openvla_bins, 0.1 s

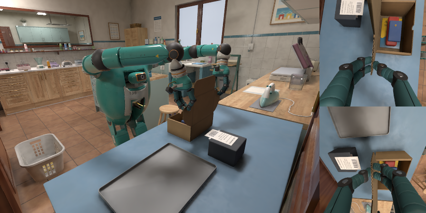R 118 4 691, 27 86 43, -69 -13 71, 0, tips 0 -7 145, 12 7 146, -12 6 146. L 325 -78 891, -12 99 3, -75 -11 65, 0, tips 0 7 145, 12 -7 146, -12 -7 146. Base. Camera 447, -2 -93 -36

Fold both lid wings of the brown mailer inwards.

127 127 130 128 138 132 1 128 128 128 128 128 128 128 128 128 126 127 129 128 118 124 0 128 128 128 128 128 128 128 128 128 128 128 128
